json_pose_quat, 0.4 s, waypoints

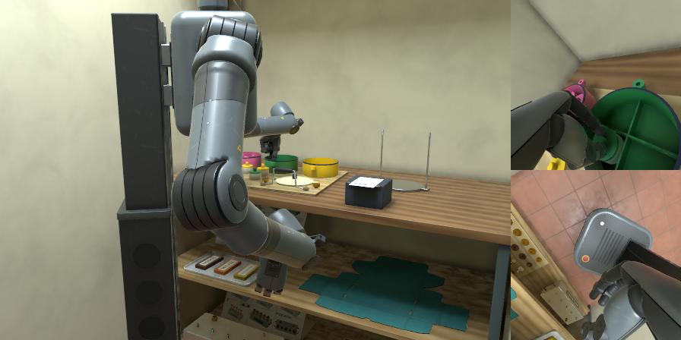R 190 -6 751, 14 92 -36, -29 -31 -91, 35, tips 17 21 124, 26 72 125, 6 73 124, -15 73 121. L 319 739 904, 0 -1 -100, 32 -95 1, 0, tips 16 -35 124, 24 -58 125, 6 -45 63, -14 -42 56. Base. Camera -7 -1023 1244, 14 97 -21, 99 -15 -1
{"right": {"position": [0.190, -0.006, 0.751], "rotation": [0.567, -0.808, 0.160, 0.025], "gripper": 0.035, "thumb": [0.017, 0.021, 0.124], "index": [0.026, 0.072, 0.125], "middle": [0.006, 0.073, 0.124], "ring": [-0.015, 0.073, 0.121]}, "left": {"position": [0.319, 0.739, 0.904], "rotation": [0.004, 0.986, 0.164, -0.002], "gripper": 0.000, "thumb": [0.016, -0.035, 0.124], "index": [0.024, -0.058, 0.125], "middle": [0.006, -0.045, 0.063], "ring": [-0.014, -0.042, 0.056]}, "base": [0.000, 0.000, 0.000]}

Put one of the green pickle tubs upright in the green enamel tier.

{"left": {"position": [0.318, 0.739, 0.904], "gripper": 0.005, "thumb": [0.016, -0.031, 0.124], "index": [0.025, -0.062, 0.125], "ring": [-0.013, -0.042, 0.056]}}
